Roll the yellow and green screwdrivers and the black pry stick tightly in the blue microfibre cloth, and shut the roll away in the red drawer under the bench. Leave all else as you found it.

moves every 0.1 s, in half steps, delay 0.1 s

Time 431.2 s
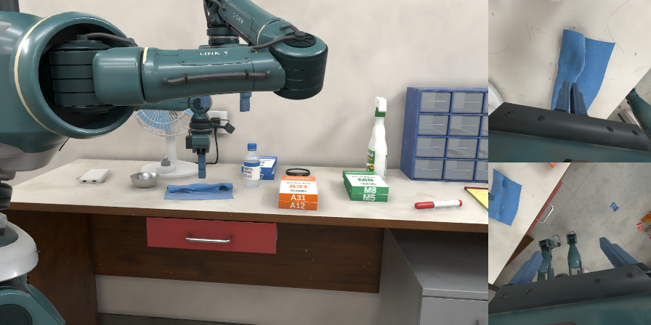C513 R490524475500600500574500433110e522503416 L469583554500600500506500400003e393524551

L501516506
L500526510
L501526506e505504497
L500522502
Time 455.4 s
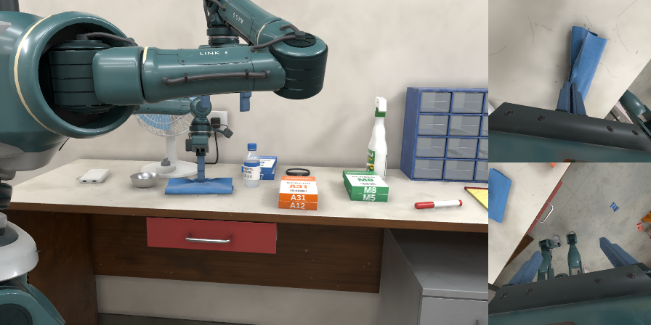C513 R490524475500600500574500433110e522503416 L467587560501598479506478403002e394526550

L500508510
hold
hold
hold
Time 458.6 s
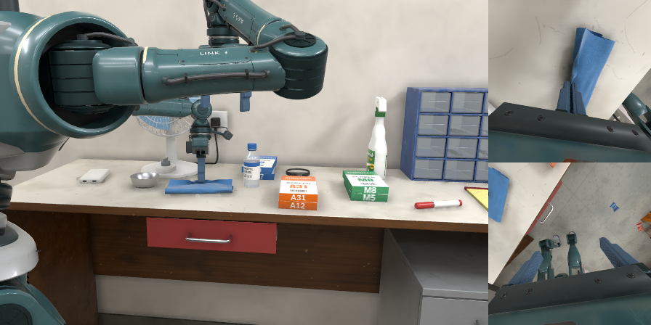C513 R490524475500600500574500433110e522503416 L467589562502597478506478403004e395527549

hold
L500500500500500500487
L500486502510500500500
L502468502520500502500
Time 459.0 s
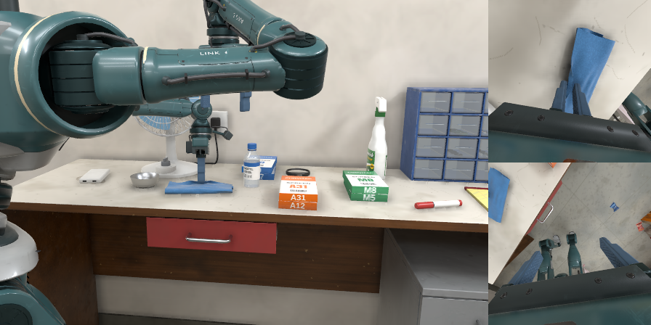C513 R490524475500600500574500433110e522503416 L467588562501598479506478403009e395527549

L504468482524500501500
L507484459522500501500e492484508
L507498450516500501500
L507500457512500501500
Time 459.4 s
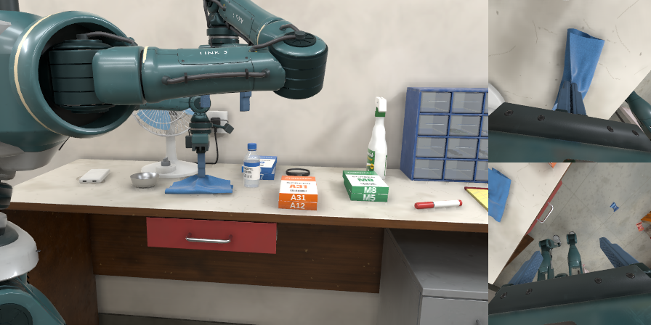C513 R490524475500600500574500433110e522503416 L468583557500600495506495400002e393523551

L504502472508500502500
hold
hold
hold
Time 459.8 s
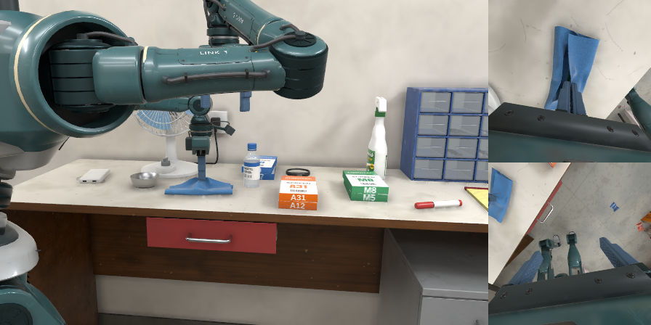C513 R490524475500600500574500433110e522503416 L468584552500600500506500400002e393523551

hold
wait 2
L502498502500500500505
L501490513496500499500
L499484524492500498500
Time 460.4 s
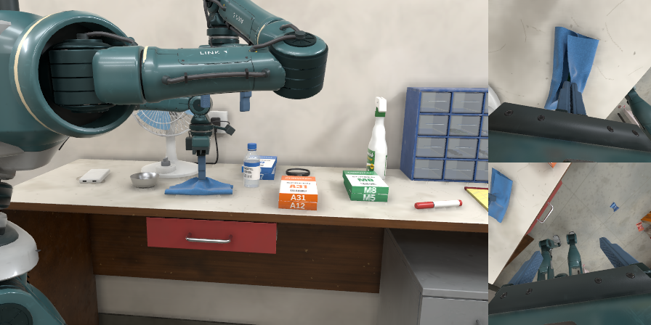C513 R490524475500600500574500433110e522503416 L469584552500600500506500400002e393523551

L497492532492500498500
L497506534
L499518524
L499528512502500500500
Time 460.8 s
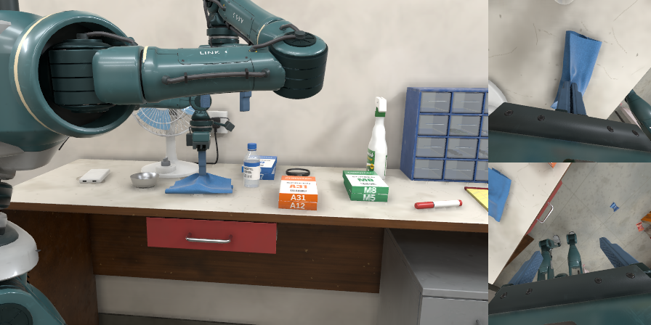C513 R490524475500600500574500433110e522503416 L468582558501600495506495400002e393523551

L501532504
L500530500502500500500
L500520492504500501500
L500510484
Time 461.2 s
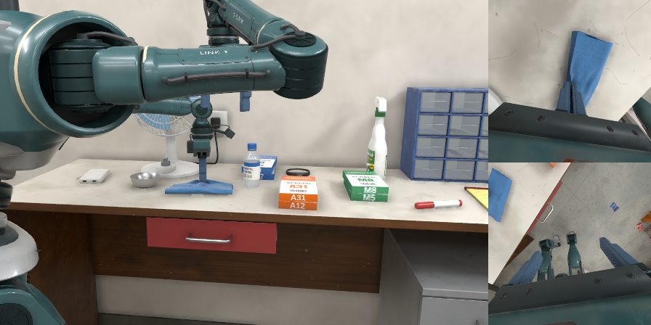C513 R490524475500600500574500433110e522503416 L468588560500600496506496400002e394525550

L501504478504500499500
L501502478
L501500478502500500500
L501500478
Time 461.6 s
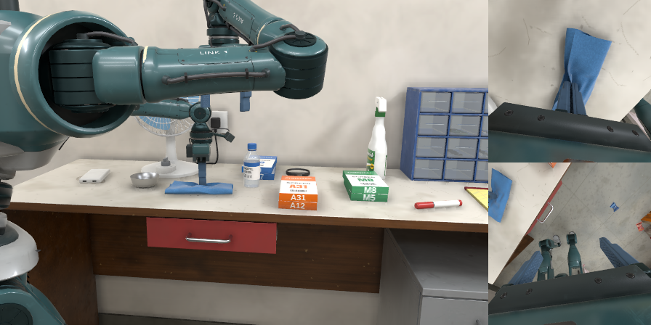C513 R490524475500600500574500433110e522503416 L468590556501600499506499400002e393526550

L501500486502500500500
hold
hold
L500502500
